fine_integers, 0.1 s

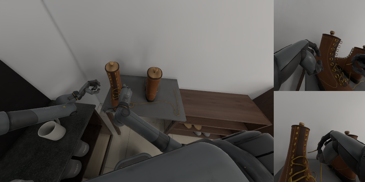R 552 -42 160, 86 -4 -50, 40 -55 73, 0, tips 17 40 108, 24 49 109, 6 44 65, -13 42 58. L 621 114 146, -3 -93 -37, -91 18 -37, 3, tips 17 -32 108, 25 -60 108, 6 -44 75, -13 -40 66. Base. Camera 126 -21 631, 62 -17 -76, -27 -96 0
55249,-4199,16045,20882,10932,11759,0,1707,3966,10784,2413,4943,10894,560,4400,6491,-1346,4206,5788,62139,11428,14636,11653,-18464,12229,293,1728,-3237,10756,2515,-6003,10841,560,-4357,7510,-1308,-3996,6649,0,0,0

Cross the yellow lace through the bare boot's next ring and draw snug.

57167,-2490,16267,21936,10277,11578,0,1806,4401,10579,2424,4549,10613,560,4399,6531,-1333,4186,5792,62687,9615,14176,11665,-18428,12240,284,1754,-3254,10757,2524,-5997,10845,560,-4375,7468,-1331,-4075,6618,-1,0,-3
